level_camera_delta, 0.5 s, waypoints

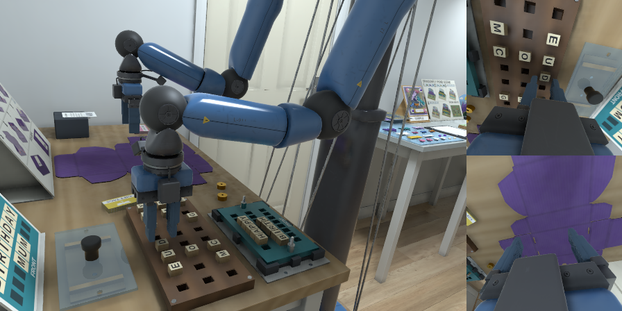R -281 257 936, 0 100 0, -47 0 88, 94. L -101 335 514, 0 100 0, -88 0 -48, 29. Base. Camera 369, 3 33 94, 100 -9 0

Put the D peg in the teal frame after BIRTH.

L501519499500500500500 B500500500
